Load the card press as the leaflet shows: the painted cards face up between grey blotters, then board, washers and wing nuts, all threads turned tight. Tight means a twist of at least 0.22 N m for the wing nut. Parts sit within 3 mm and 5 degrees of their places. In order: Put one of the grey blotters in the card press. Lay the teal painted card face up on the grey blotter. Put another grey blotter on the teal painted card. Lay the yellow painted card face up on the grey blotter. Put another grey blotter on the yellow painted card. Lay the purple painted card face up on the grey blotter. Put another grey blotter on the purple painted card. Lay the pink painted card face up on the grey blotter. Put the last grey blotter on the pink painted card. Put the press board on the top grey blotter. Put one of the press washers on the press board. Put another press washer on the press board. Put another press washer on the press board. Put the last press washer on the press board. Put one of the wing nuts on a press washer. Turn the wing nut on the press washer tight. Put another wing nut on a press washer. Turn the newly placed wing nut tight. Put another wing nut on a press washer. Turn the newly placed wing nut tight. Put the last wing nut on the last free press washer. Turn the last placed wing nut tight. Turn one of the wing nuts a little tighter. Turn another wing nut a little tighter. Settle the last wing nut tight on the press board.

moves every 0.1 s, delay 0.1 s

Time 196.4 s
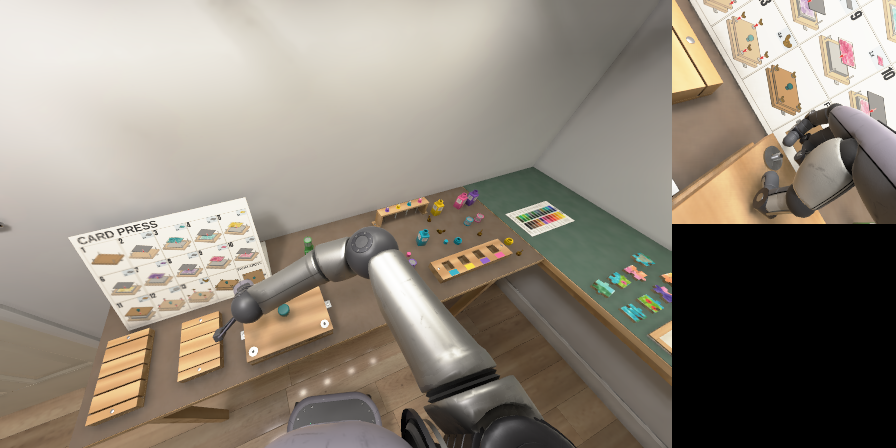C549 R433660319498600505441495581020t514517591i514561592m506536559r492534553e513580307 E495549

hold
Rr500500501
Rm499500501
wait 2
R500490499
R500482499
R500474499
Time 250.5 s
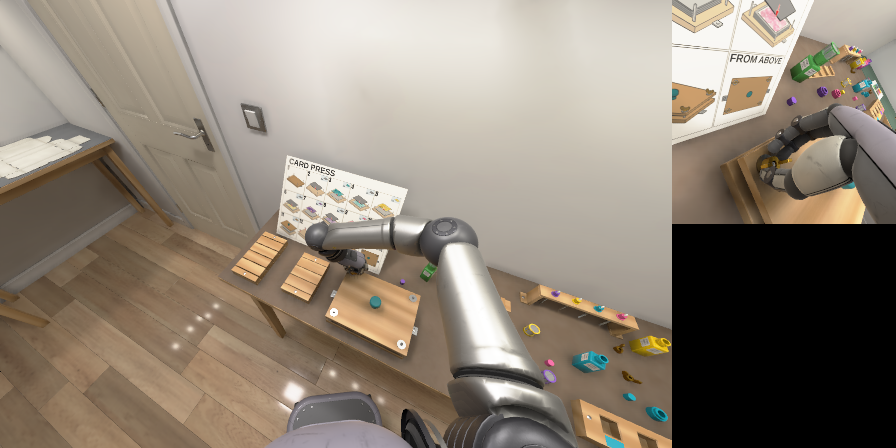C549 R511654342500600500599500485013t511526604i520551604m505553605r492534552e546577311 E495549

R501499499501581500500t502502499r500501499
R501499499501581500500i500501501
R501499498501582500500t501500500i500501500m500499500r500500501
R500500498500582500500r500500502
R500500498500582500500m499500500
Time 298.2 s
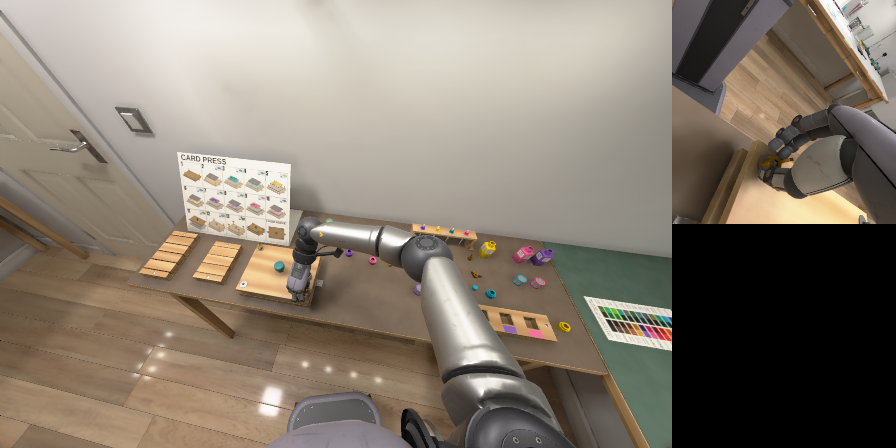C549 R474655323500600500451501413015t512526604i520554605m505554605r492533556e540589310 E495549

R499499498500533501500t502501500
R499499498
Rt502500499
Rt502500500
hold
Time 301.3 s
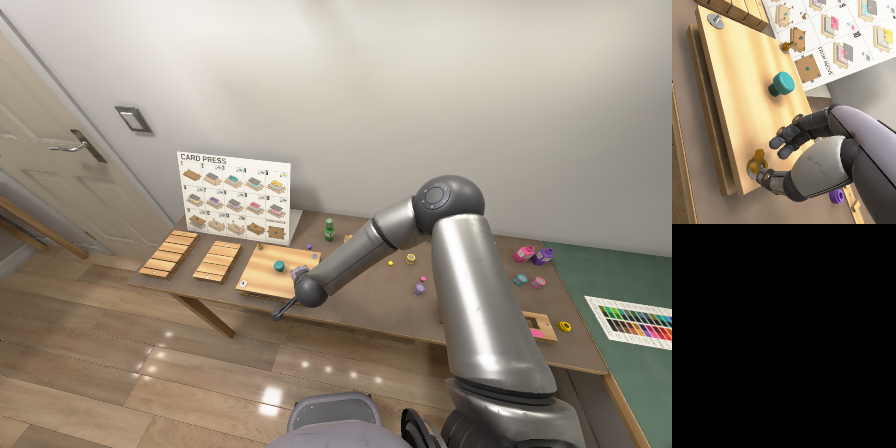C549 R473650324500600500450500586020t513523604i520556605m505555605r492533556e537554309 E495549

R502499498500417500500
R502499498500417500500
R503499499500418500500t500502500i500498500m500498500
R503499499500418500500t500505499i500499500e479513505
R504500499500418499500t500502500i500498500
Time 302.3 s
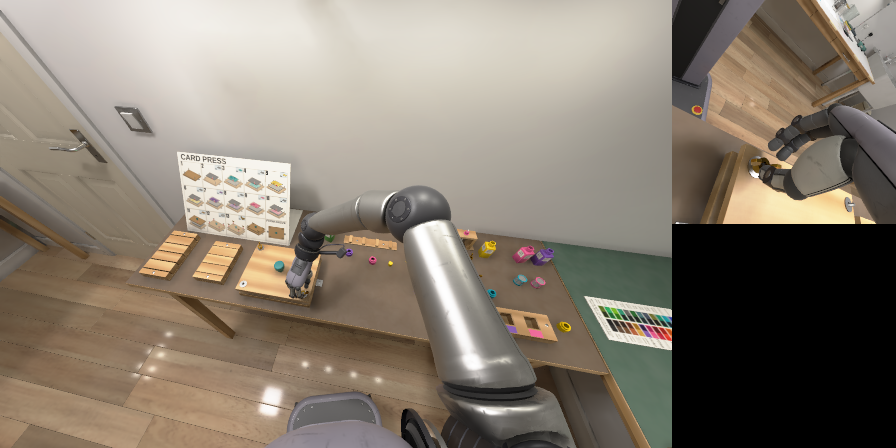C549 R474651323499600501456500410015t513526604i520553605m505554605r492533556e528559310 E495549

hold
R500500499500492500500
hold
hold
hold
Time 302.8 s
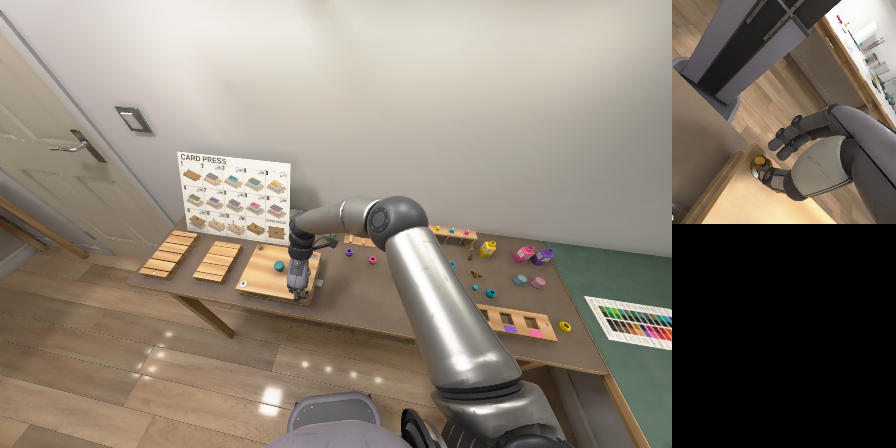C549 R474651323500600500480500402016t513525604i520553605m505554605r492533556e521564309 E495549

R499505499500502500500
R500509498500506500500
R500510498500517500500
R500508498500531500500
R499504498500548500500e529484502
R499501498500563500500e536477501
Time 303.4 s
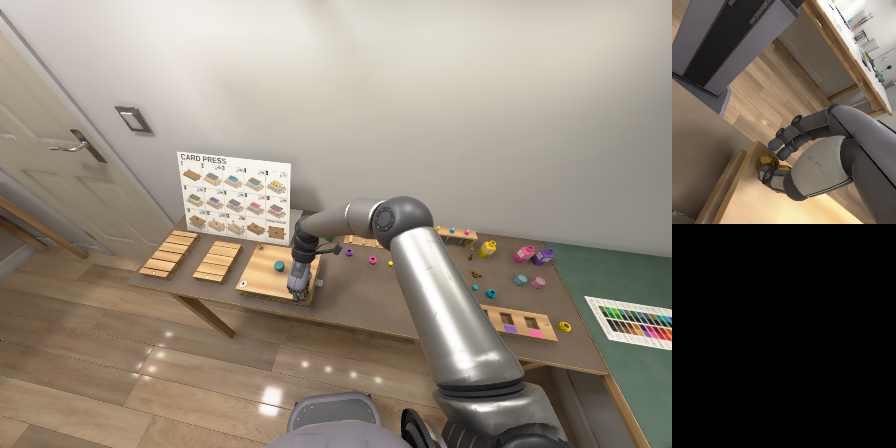C549 R474654323500600500461500408016t513525604i520553605m505554605r492533556e523564310 E495549

R499499498500572500500
R499499499500577500500
R498499499500578500500
R498499500500579500500t501500500
R498500500500579500500t502507498i500497499m500496498r500501499
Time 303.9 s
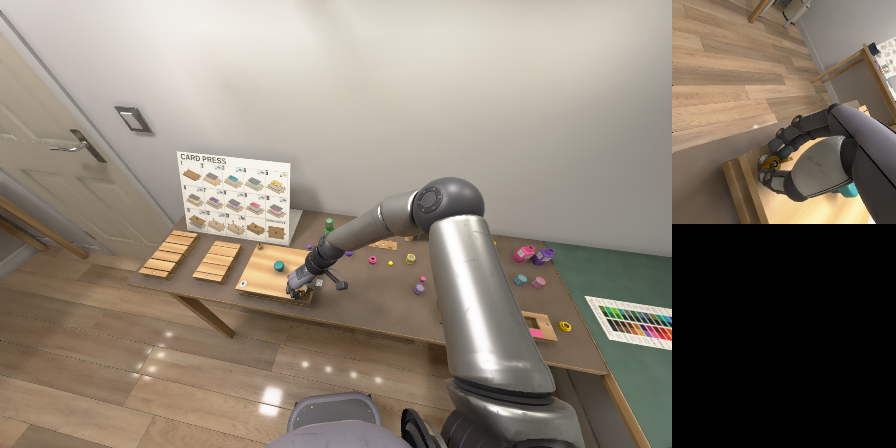C549 R473654323500600500402500479017t512524604i520553605m506554605r492533556e537555309 E495549

R499501499500579500500t502515496i499494498m499492497r500500498e517508501
R499501500500579500500t503522492i499491497m499490496r500500497
R499500500501578499500
R499500502501578499500t502516494r500500498e478526506
R498500502501578499500t501512496i499499500r500500498
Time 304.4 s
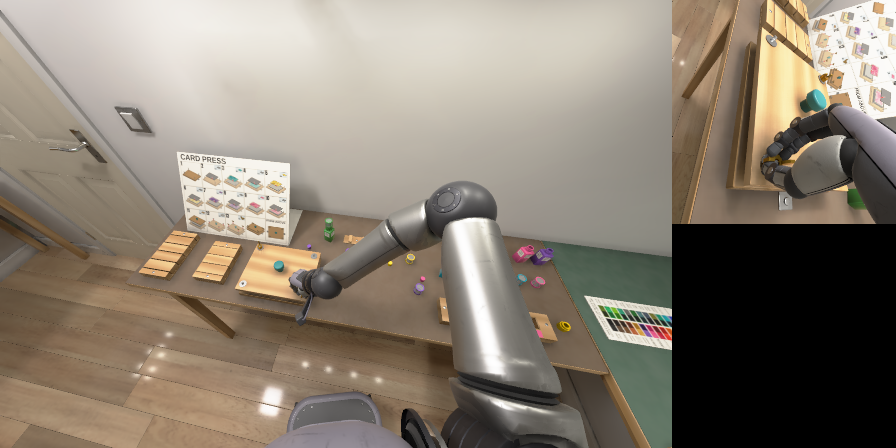C549 R472655323499600499434500575005t513531603i519546603m505551604r492534553e542557310 E495549

R499500503501579499500t500510497m500493498r500500498
R500499503501578499500t500508498i500500501m500495499r500500498e460531502
R500500503500577499500t499506498i500501500m500497499r500500498
R501500502500574499500t499504499i501503501m500498500r500500498
R502500502500570499500t499503499i501504501m500499500r500501498
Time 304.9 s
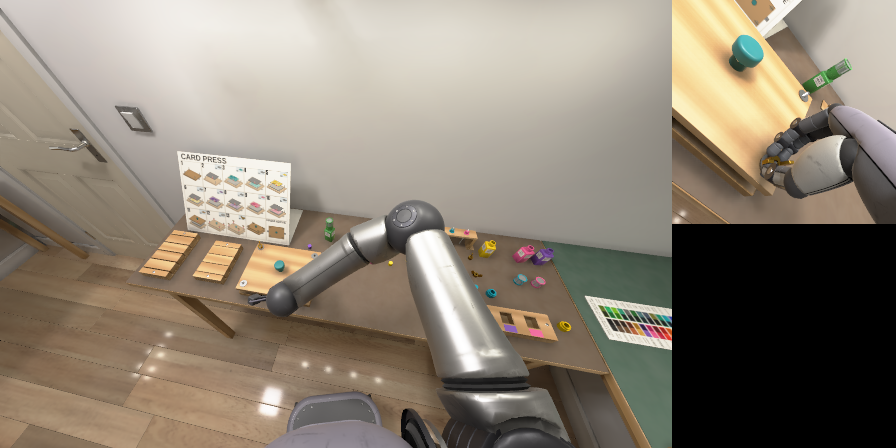C549 R472655324499600500531501595008t512529604i519547603m505551605r492534549e529568311 E495549

R502500501500565499500t500502500m501500500r500501499
R502500500500561499500t500501500i500502501r500501500
R502500500500557499500i500502501m500501500r500501502
R502500500500556500500r500500502e483514494
R502500500500555500500t502501500r500500503
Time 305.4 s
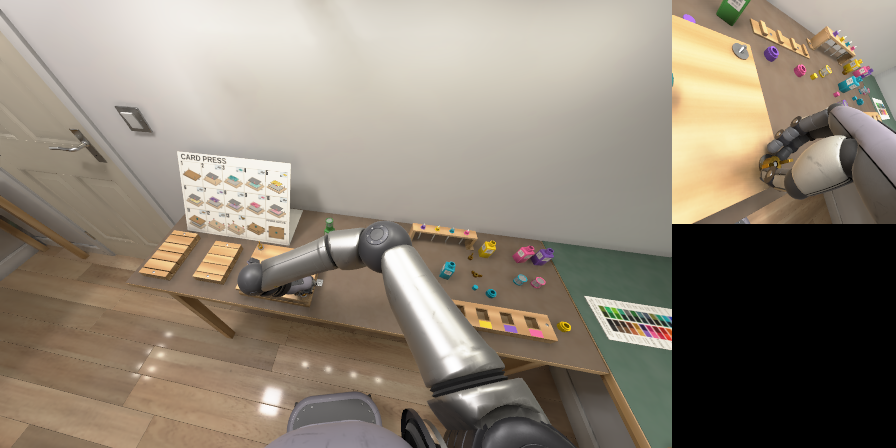C549 R473655325500600500592500539013t511526604i520551605m506552605r492535549e519578309 E495549

R502500500501555500500i500501500
R502500499500554500500
R502500499500549500500r500499501
R502500499500541500500t502503499
R501500499500528499500i500499500m500499500
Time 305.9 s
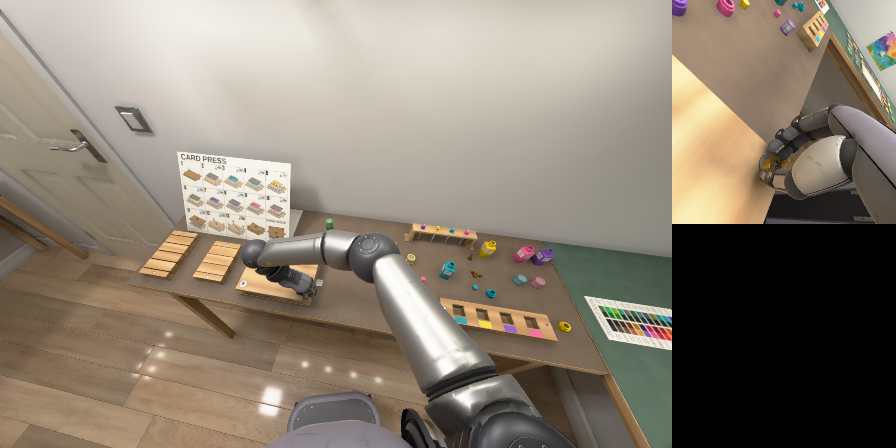C549 R474655325499600500595501469014t511526604i520552605m506553605r492534552e515584307 E495549

Rr500500499
hold
Rt503503499
hold
hold
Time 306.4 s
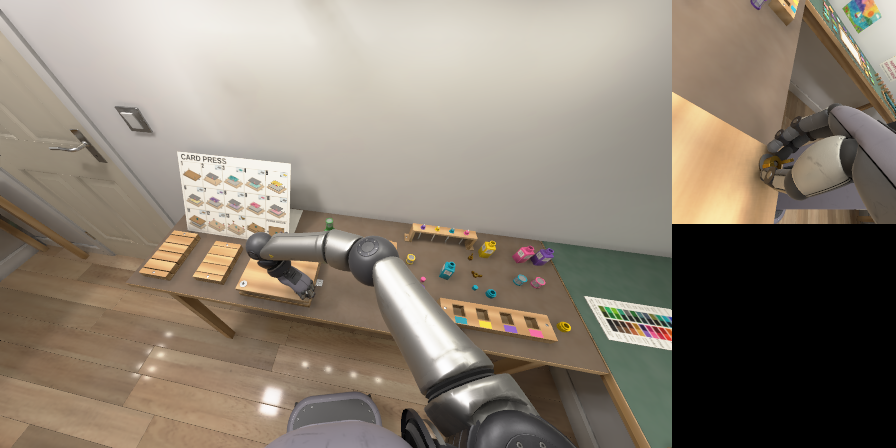C549 R474655324500600500588500452013t511526604i520551605m506552605r492534551e515586307 E495549

R501499499500516500500
R502499499500533500500
R502499499500547500500
R502499498500553500500
R502500498500555500500t502504499i500499499m499498499r500501499
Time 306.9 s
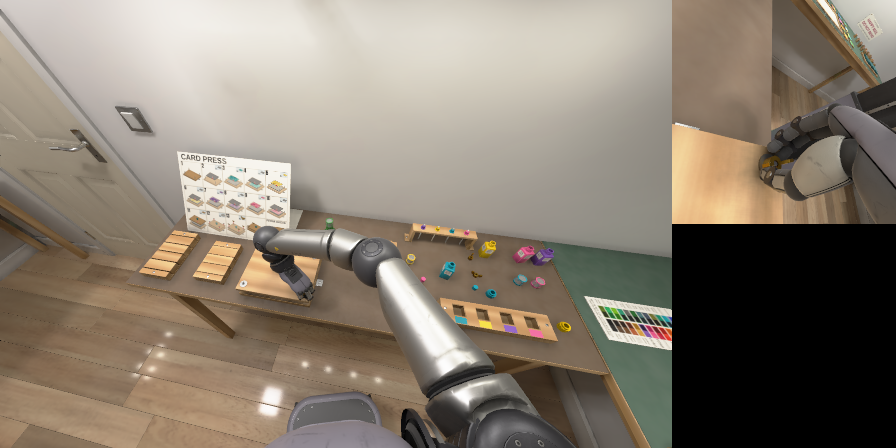C549 R474655324500600500568500427013t512526604i520551605m506552605r492534551e517587307 E495549

R502500497500556500500t502505499
R501499498500555500500t502507499i500498499m500497499r500501498
R501499497500553500500t503509498i499498500m500497499r500500498
R501499497500548500500t503510497i499497499m500496498r500500498
R501499497500543500500t503508497r500501498
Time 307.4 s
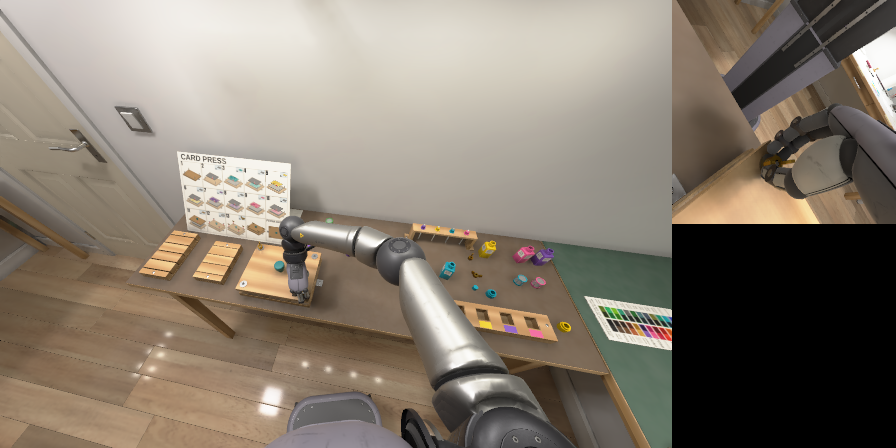C549 R475655324500600500503500400009t512528604i519549604m505552605r492535549e528590309 E495549

R500499497500537500500t503507499i500499500m500496499
R500499497499533501500t502505499
R500499497500531501500
R500499497500530501500t504505499i500501501m499497499
R499499497500530500500t505503500i501502501
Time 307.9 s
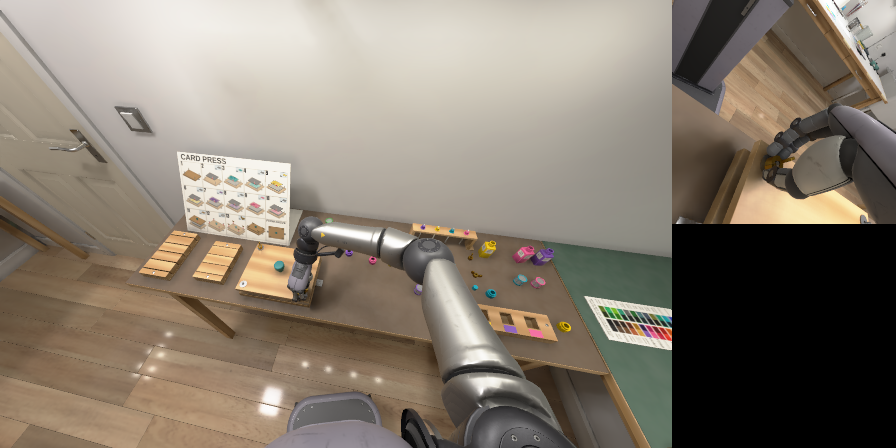C549 R475655323500600500456500410009t509528604i519548604m506552605r492536547e541590309 E495549

R499499497500530500500t507502500i501502501m499497499r500499502
R498499498500530500500t506503500m500497499r500499503
R498500499500528500500t507503500i500501500r500499503
R498500499500521501500i500501500m499498499r500499503
Rt509503500
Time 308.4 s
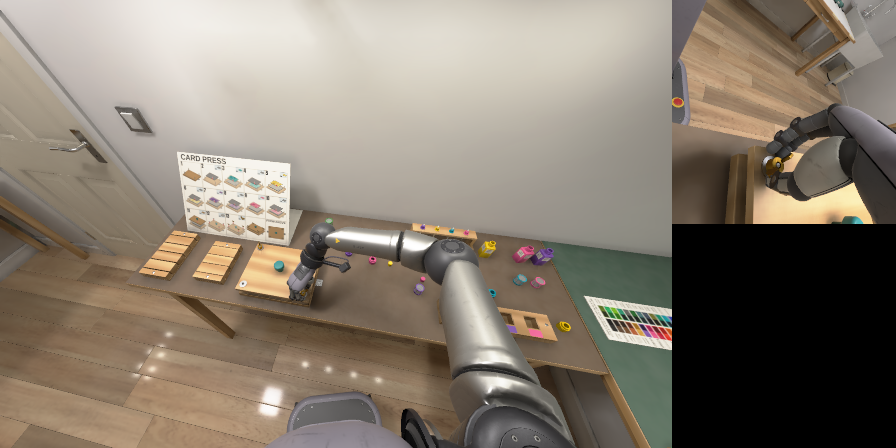C549 R474655323500600500426500433014t503525604i520550605m507554606r492535550e551590308 E495549

R498499500i500501500r500499502
Rt509504500r500500502
hold
hold
R498500501500495500500t510503500i500501500m499498499r500500501
R498500501500489500500t509502500i500502500m499499499
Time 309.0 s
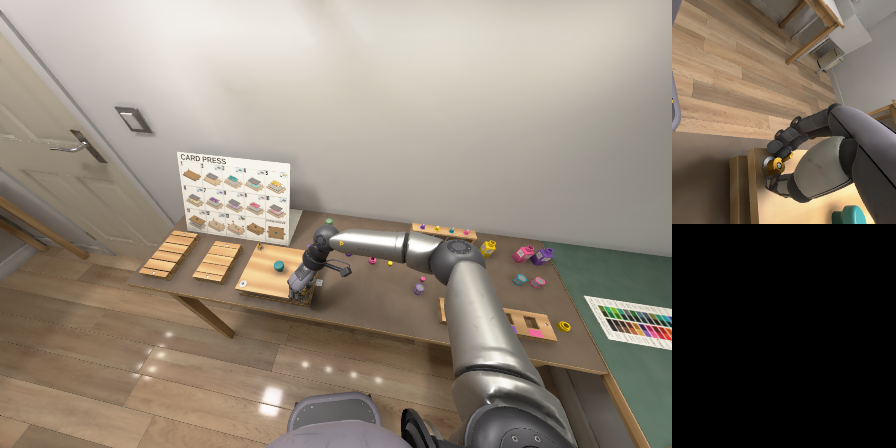C549 R474655322500600500421500439016t503524604i520551605m507554606r492534553e554589308 E495549

R498499501500479500500t509500500i500504500m499501499r500499502
R498499501500469500500t509499501
R497498501501458500500t509500501m499501500
R498496501501449500500t509498501i500504500m499504500
R500486501500444500500t508498500m498504500
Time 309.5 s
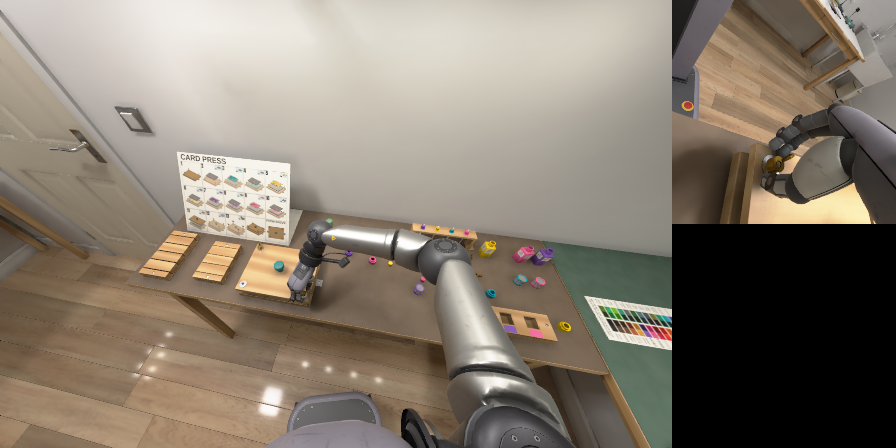C549 R474655323500600500441500419021t509522604i520555605m507555605r492533556e547590309 E495549

R507475501500443500500
R528472504500448500500t501500500m499501500
R552475508500454500500t497500500e516482503
R571482511500460499500m501499500e536485501
R581487512500462499500e544478500
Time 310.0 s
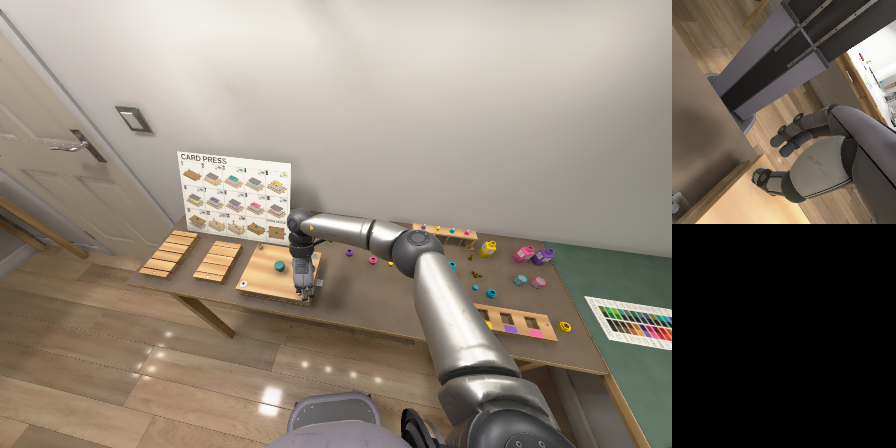C549 R481648324499600501509501400026t515520605i520558605m505559605r492533556e537585311 E495549

R584491512500463499500e545470498
R584493512499463499500t499500500e546466494
R584494512499463499500
R585495512499463499500
R585497511499463499500e548472482
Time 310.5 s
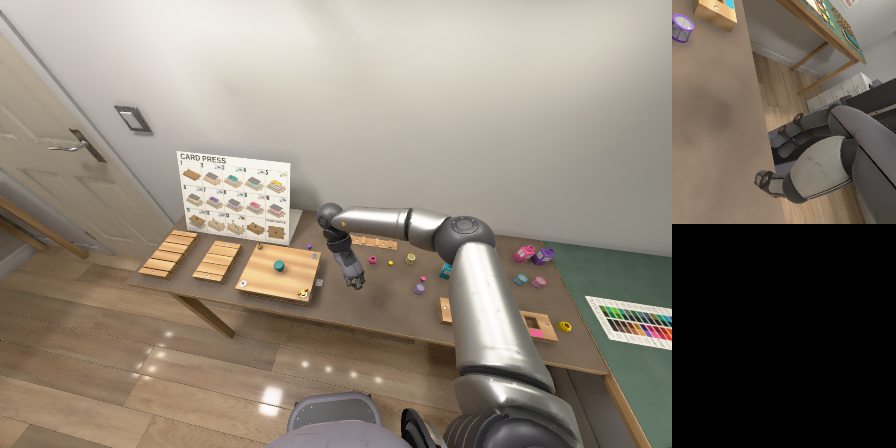C549 R512644330499600501556501417025t513520605i520558605m506558605r492533556e554575309 E495549

R584498511500463500500
R584499511500463500500
R583500511500463500500
R583501512500463499500
R583502512500463499500
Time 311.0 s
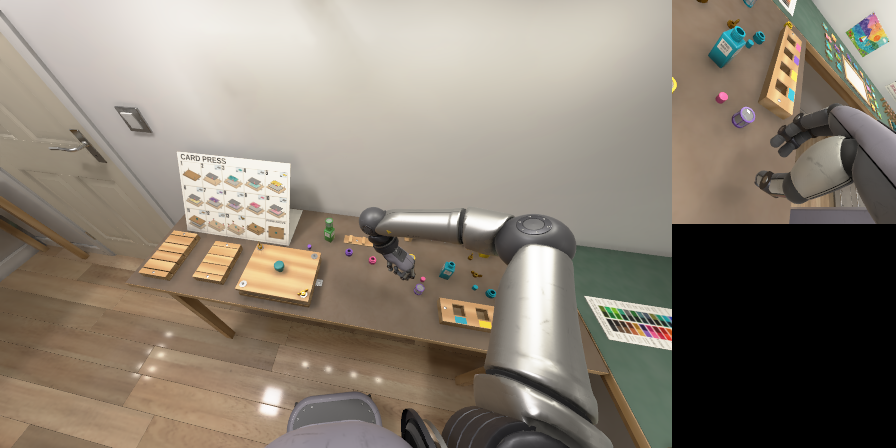C549 R545644335499600501589501454025t513520605i520558605m506558605r492533556e573566301 E495549

R583504512500463499500
R583505511500463499500
R583507511500463499500
R583509511500463499500
R582513512500463500500e533516451
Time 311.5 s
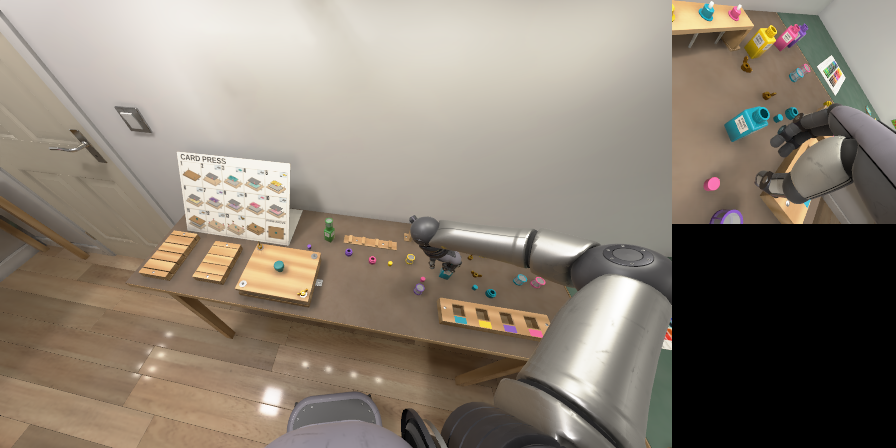C549 R578646340499600500600501501025t513520605i520558605m506558605r492533556e591564285 E495549

R581516512500464499500
R576520511500465499500
R567522509501469499500
R548524507501477499500
R529522504501486500500
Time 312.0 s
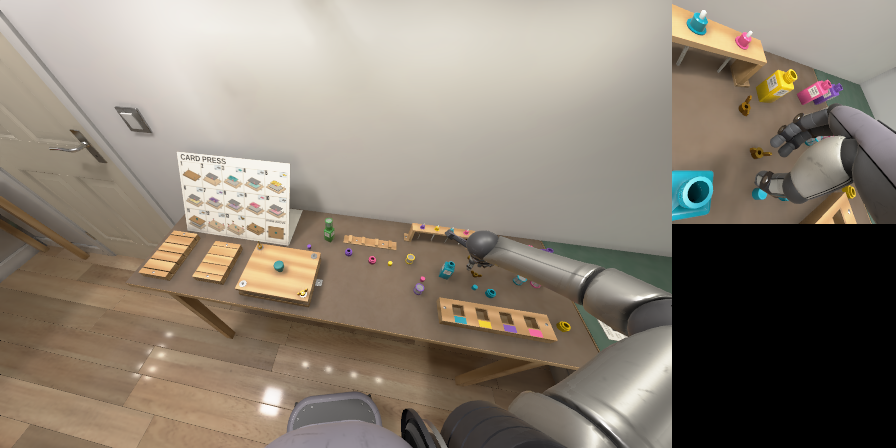C549 R608652345499600499588501547025t513520605i520558605m506558605r492533556e601570270 E495549

R514516502
R505508501501497500500
hold
hold
hold
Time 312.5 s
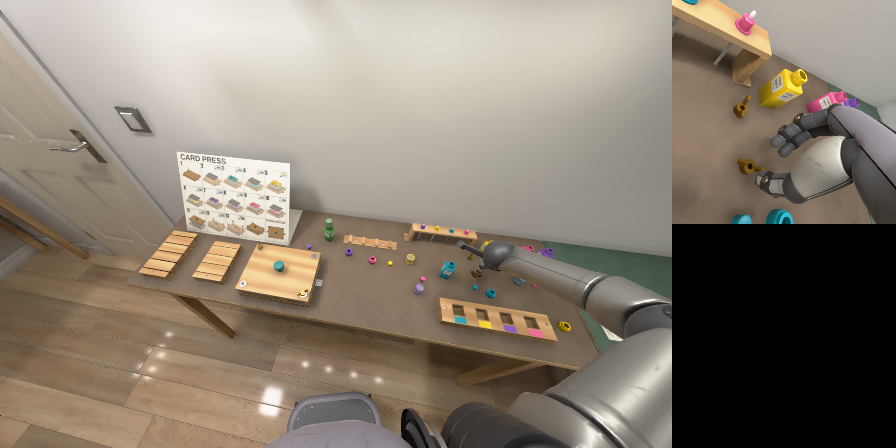C549 R616658346499600500582500558025t513520605i520558605m506558605r492533556e601572269 E495549

hold
R499506500500501500500
R499513500500502500500
R498520500500503500500
R498522500
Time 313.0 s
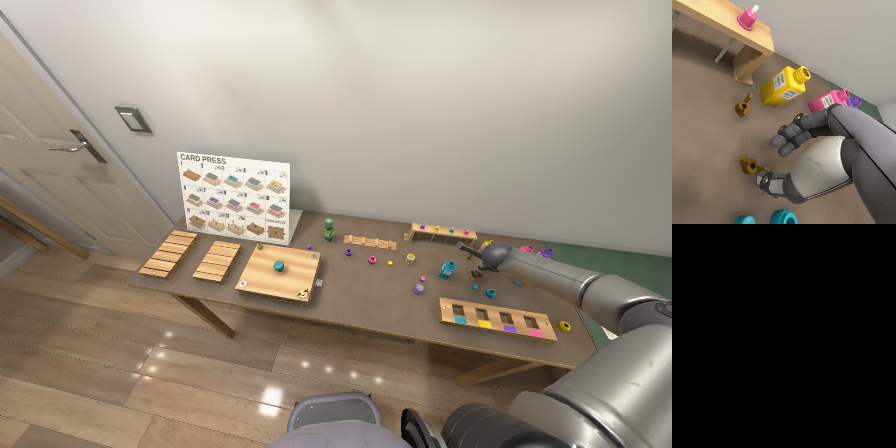C549 R616661346499600500582500557025t513520605i520558605m506558605r492533556e600572271 E495549

R498521500
R499518499
R499512499
hold
hold
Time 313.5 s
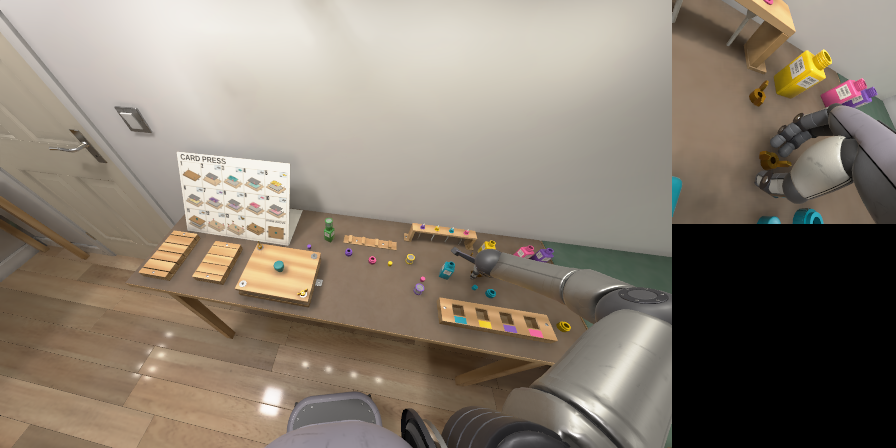C549 R616668346499600500583500555025t513520605i520558605m506558605r492533556e598574276 E495549

Rt500505500i500497500m500496500
Ri500496500m500495500
Rt500505500i500496500m500495500
Rt500505500i500496500m500495500
Rt500505500i500496500m500495500
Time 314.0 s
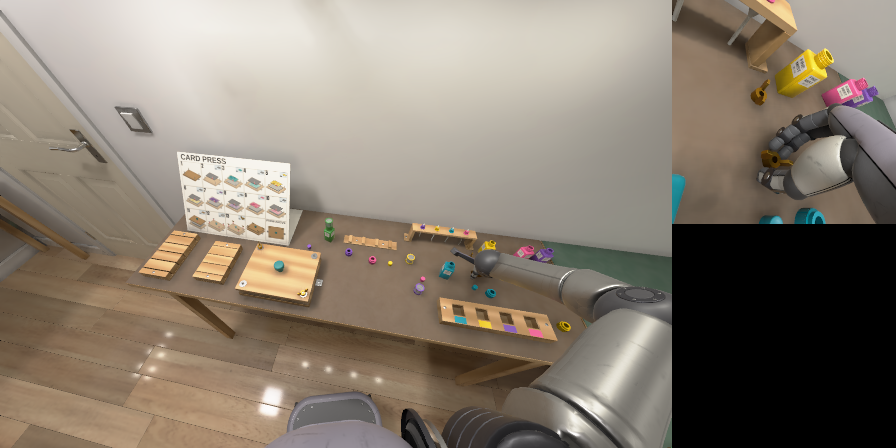C549 R616668346499600500583500555017t513524605i520554605m506553605r492533556e597574276 E495549

Rt500506500i500496500m500495500
Rt500506499i500495500m500495500
Rt500502499i500495500m499500500
Ri500495500
Rt500506499i500499500m500497499
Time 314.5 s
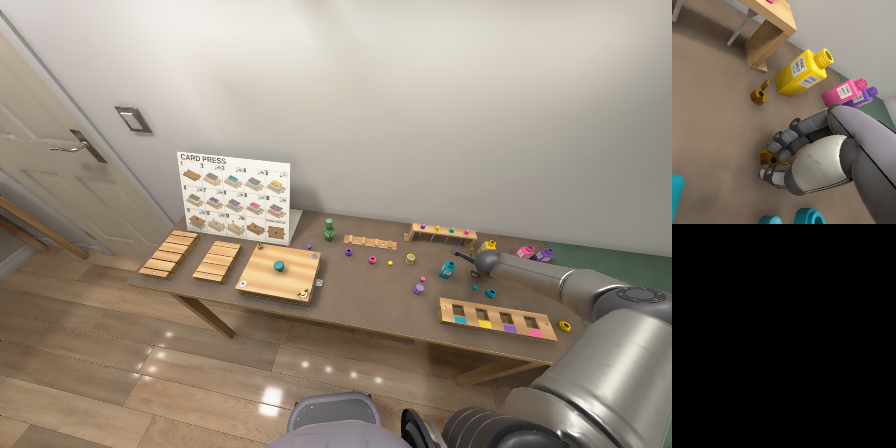C549 R616668346499600500583500555009t513527605i520548606m505549606r492533556e598574276 E495549

Rt501512497i499498499m500494498r500501498
Rt502517495i499495498m500492497r500500497
Rt502517494i498494497
Ri498493497m499492496r500500498
Rr500500498
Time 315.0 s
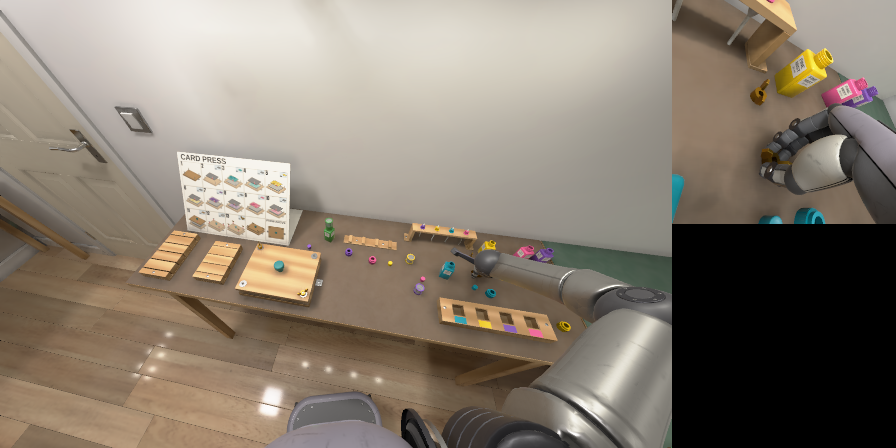C549 R616668346499600500583500555007t513529605i520548605m506548606r492533553e598574276 E495549

Rm499491496r500500498
hold
Rt501515495r500500498
hold
R500499500
R500493500t500515495r500501498
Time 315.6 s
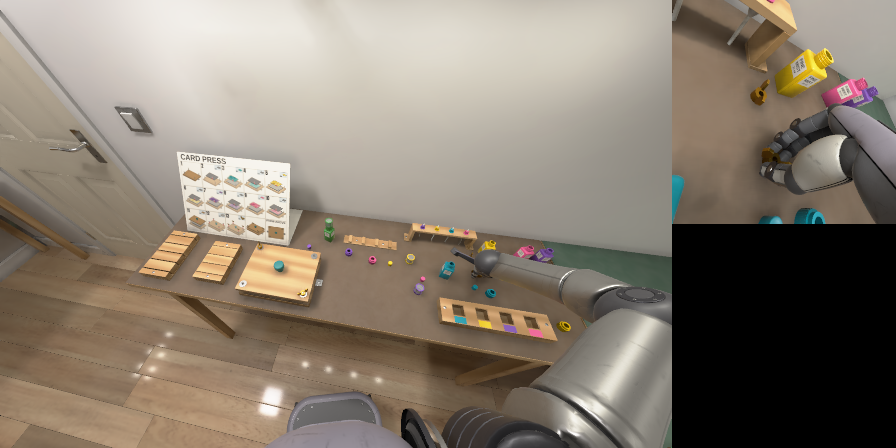C549 R616668346499600500583500555006t513529605i519549605m505548605r492534550e597574276 E495549

R499485499
R498473497
R497464493
R496461483r499501499
R494463475
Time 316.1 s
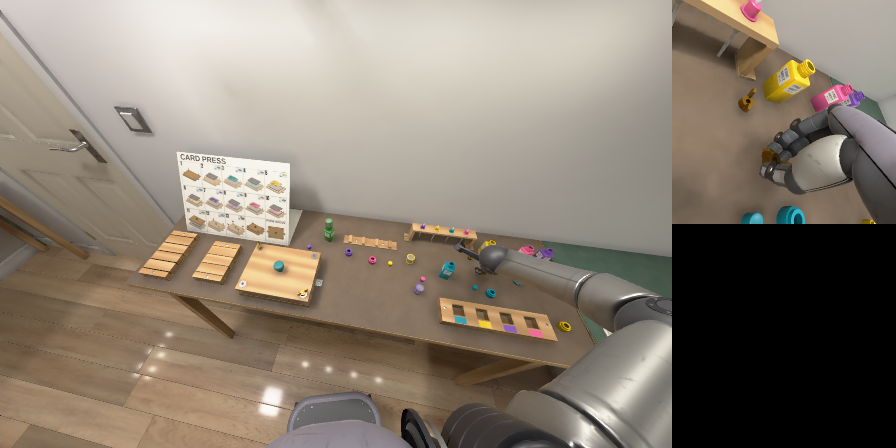C549 R616661345499600500583500555006t513529605i519548605m505548605r492535548e600572272 E495549

R494471473
R494479477
R496487485
hold
hold
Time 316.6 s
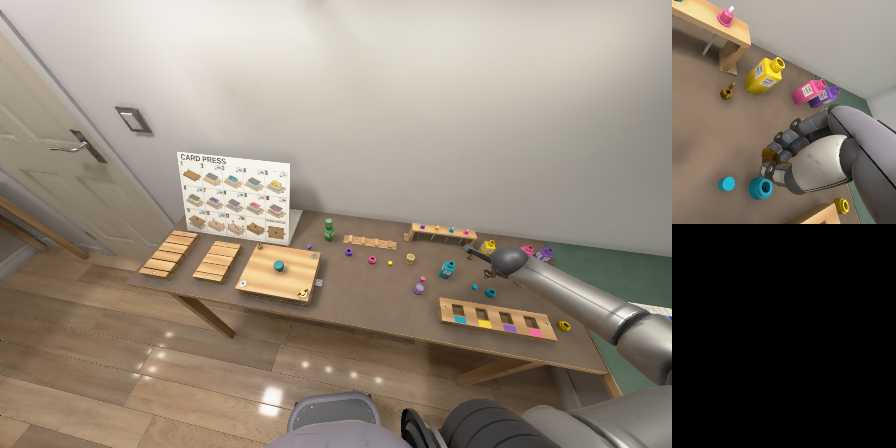C549 R614651337499600501583500555006t513529605i519548605m505548605r491536547e605575256 E495549

hold
hold
B501500500
B509503500
B524509501
B538514501
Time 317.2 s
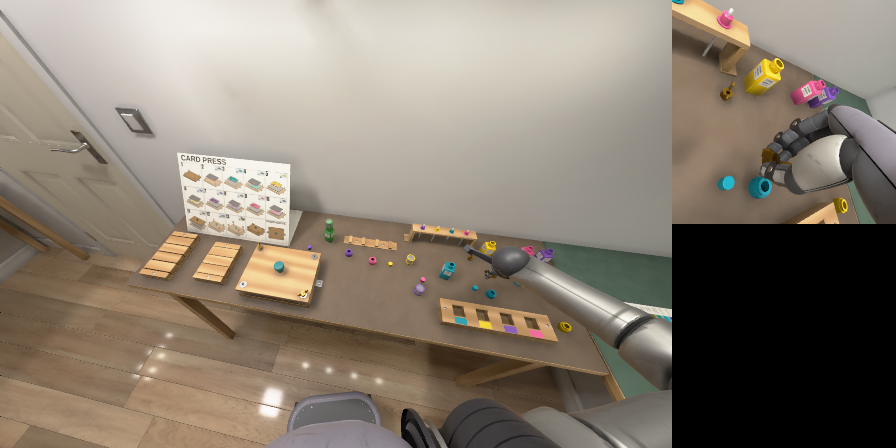C548 R614651337499600501583500555006t513529605i519548605m505548605r491536547e605576255 E495549

R496501506499500499500 B545516501
B542515501
B530511501
B513505501
hold
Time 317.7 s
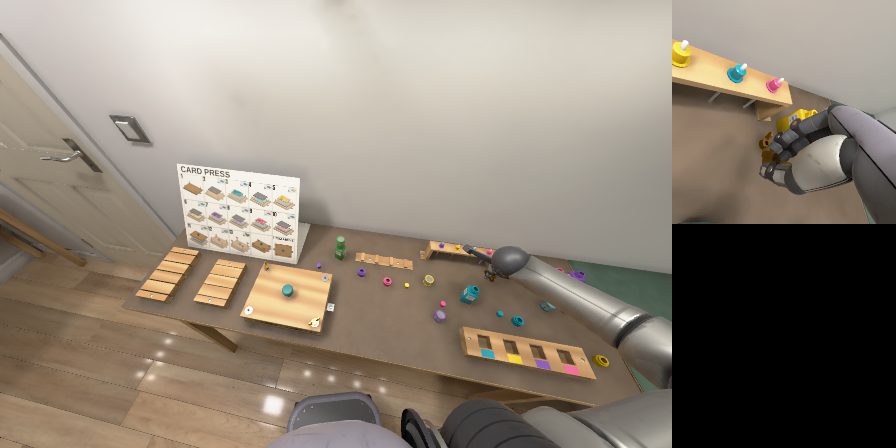C549 R614651335500600499583500555006t513529605i519548605m505548605r491536547e607576251 E495549

Rt499515495r500501500
hold
hold
hold
R499499500
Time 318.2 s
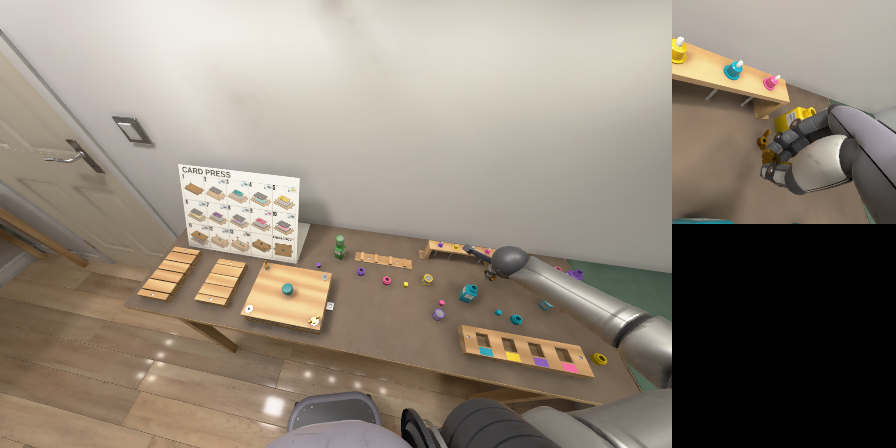C549 R614651336500600500583500555007t512529605i519548605m505548606r491536547e605576254 E495549

hold
hold
hold
R497499500
R490499500
R478498500
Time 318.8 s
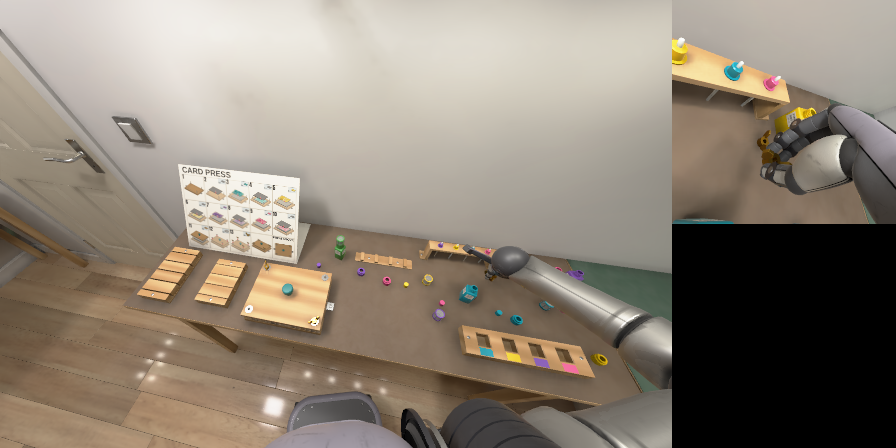C549 R614651336500600500583500555007t512529605i519548605m505548606r491536547e605576254 E495549

R460497500
R443496501
R428496501
R418495501
R413495500
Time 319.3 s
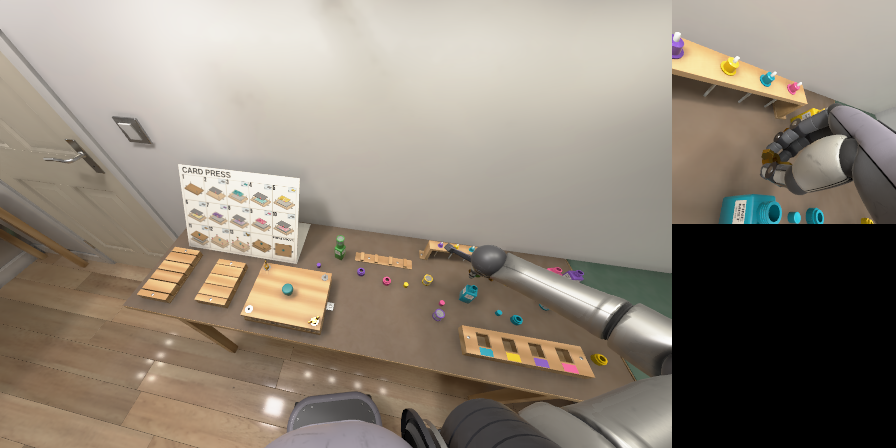C549 R599650337500600500583500555007t512529605i519548605m505548606r491536547e604573260 E495549

R411495500500499500500
R411495500e467482559
R411495500e460486560
R410495500e454490559
R410495500
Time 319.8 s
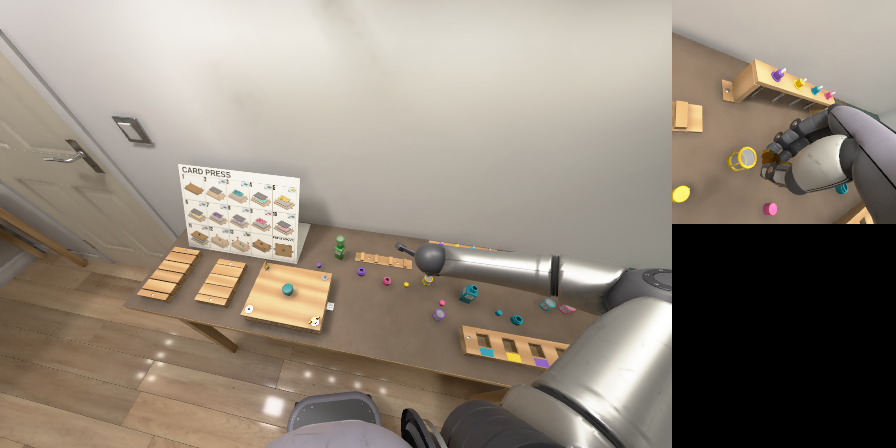C549 R565648337500600501583499556006t512529605i519548605m505548606r491536547e594565281 E495549

R410495500
R410495500
R410495500
R410495500499499501500e432507536
R410495500
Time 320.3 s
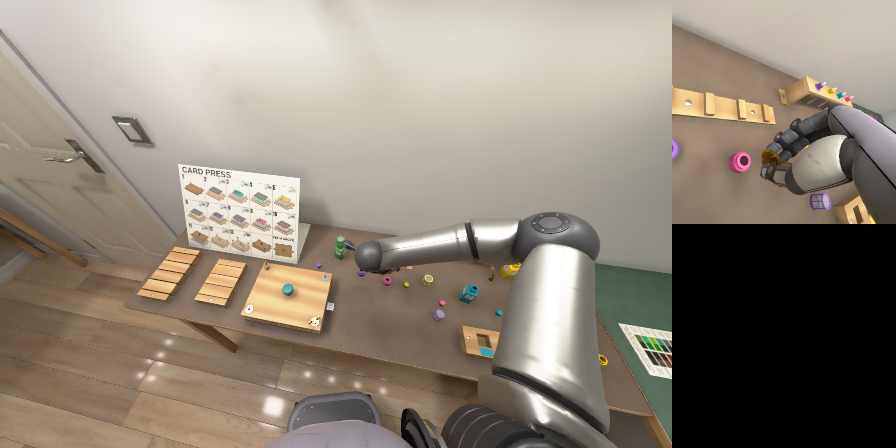C549 R531647337500600501583500556006t512529605i519548605m505548606r491536547e571563302 E495549

R410495499500499501500
R415495499
R422497499
R442502499
R462508499
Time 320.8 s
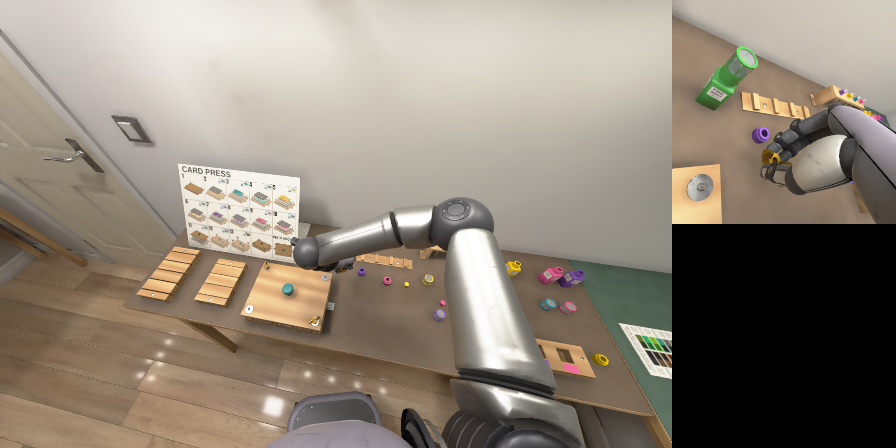C549 R498645338500600500582500557006t512529605i519548605m505548606r491536547e544566311 E495549

R481508499
hold
hold
hold
R500500499
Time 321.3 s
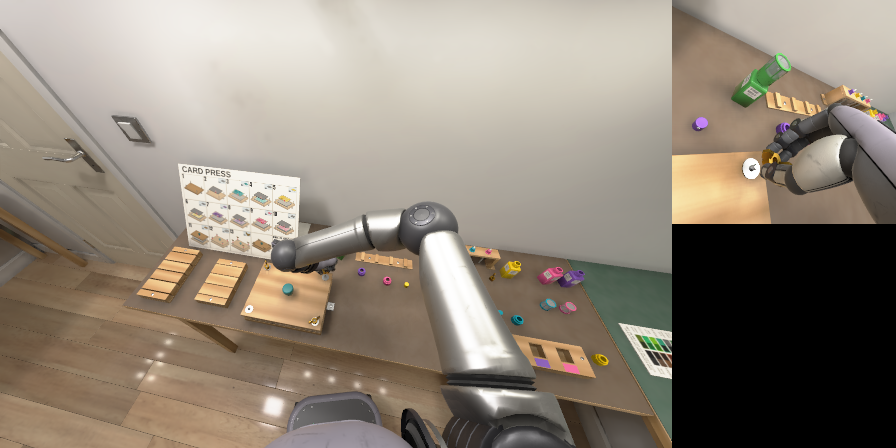C549 R488647337499600500582500557006t512529605i519548605m505548606r491536547e535569312 E495549

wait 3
R500505499499499499500
R500511499498499497500
R500514499497500497500
R500514499498500497500
R500511499
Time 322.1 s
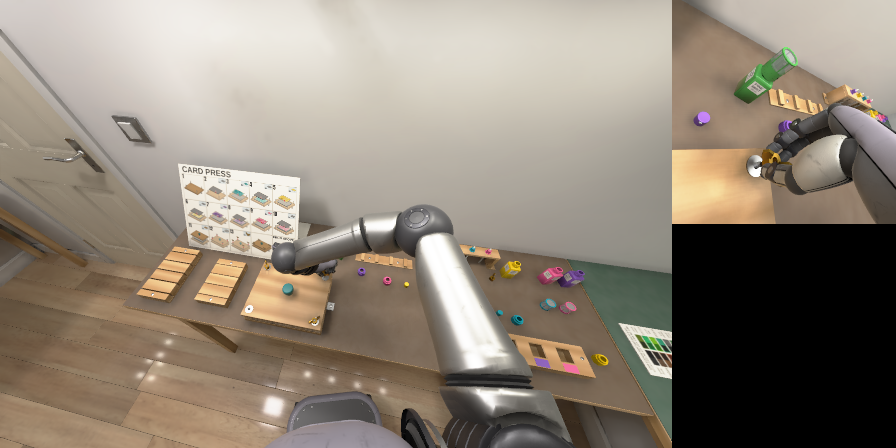C549 R489650337502600498582500557006t512529605i519548605m505548606r491536547e534570312 E495549

R500510499t501515495i500494498m500490495
R500508499
R500507499
hold
R500502500500500500500
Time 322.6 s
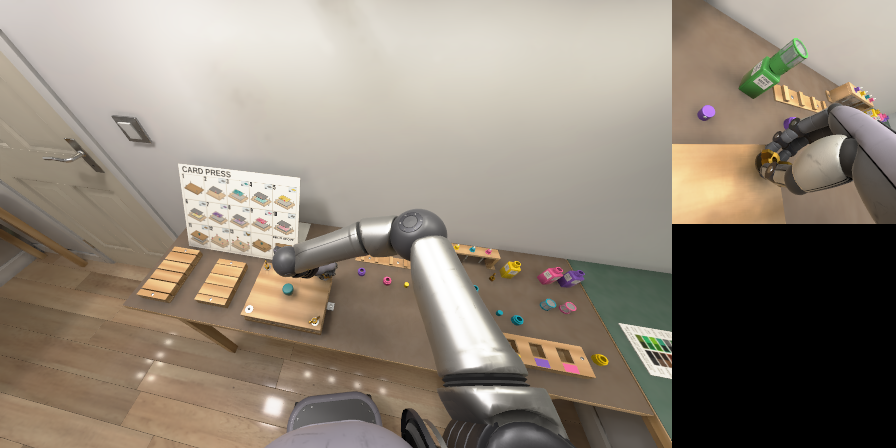C549 R489654337503600498582499557006t512529605i520548605m505548605r491536547e532573312 E495549

hold
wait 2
R500501500500510500500
R500501500500522500500
R500501500500542500500
R500501500500559500500
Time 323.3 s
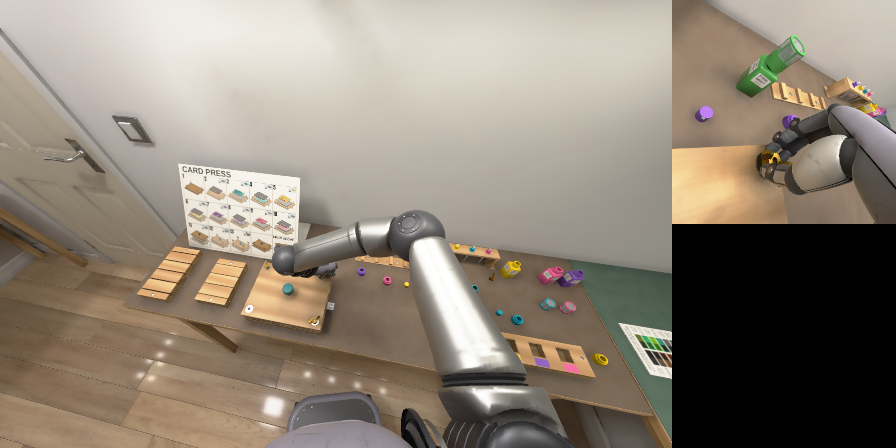C549 R489654338502600497586499551006t512528605i520547605m506548605r491536547e531574312 E495549

R500501499500571500500e478521495
R500501499500577500500t503512496i499498499m499492496
R500501499500580500500t501504499i500499500m500497499e484517495
R500500499501580499500t500499500i500501500m500501500
R500498499501580499500t500498500i500502500m500502500
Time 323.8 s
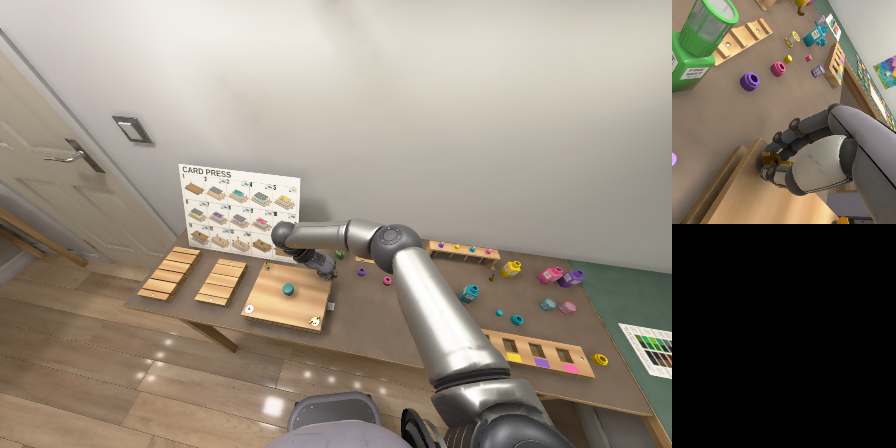C549 R489655338499600497594500466007t511528605i520547605m505548605r491536547e524582310 E495549

R500497499501580498500t501497500i500504500m500503500
R501496498501580498500t501496500i500505500m500503500
R501495498501580498500i500503500
R500496497500580498500m500500499
R499497497500580499500
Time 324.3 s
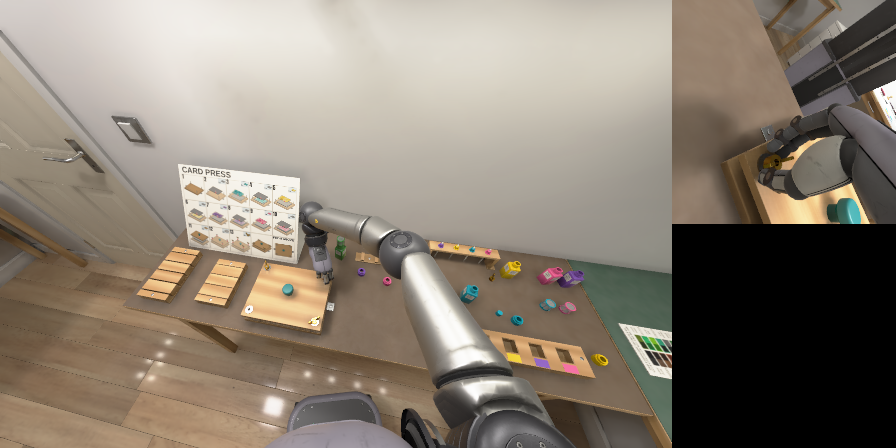C549 R490654337499600500516500401017t511523605i520552605m506555606r491536547e531586310 E495549

R498497497499579499500m499498498
R498497497499575500500
R497497498499565500500
R497497498499552501500m499497499
R498498499499533501500
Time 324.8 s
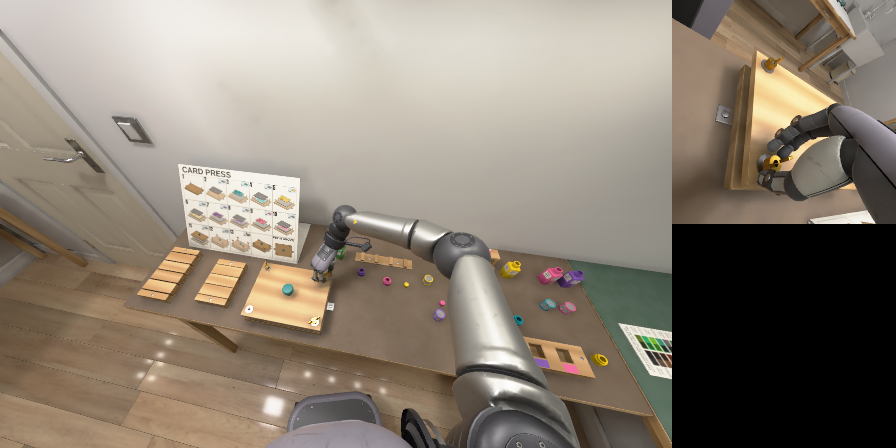C549 R490654337501600501425501434019t511522605i520552605m506555605r491536547e556584308 E495549

R498498500500518501500
R499499500t501501500m500497499
hold
Rm500496499
hold
